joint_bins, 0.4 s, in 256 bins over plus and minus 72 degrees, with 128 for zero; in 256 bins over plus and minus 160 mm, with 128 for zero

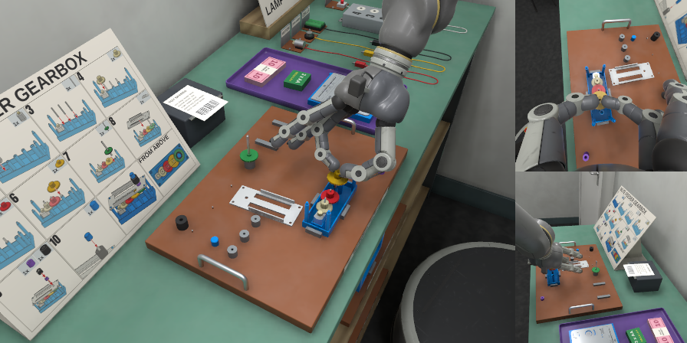R joints 12 18 53 133 48 22 -20, 367 394 97, 1 62 -79, 100 2 3, 3, tips 0 -16 158, 30 110 168, 0 11 160, -30 109 168. Torso joints 674. Camera 82 857 624, 51 -50 -70, -73 -68 -5

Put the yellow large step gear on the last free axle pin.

128 130 128 128 129 125 127 0 128 128 128 128 128 128 128 128 128 128 128 128 128
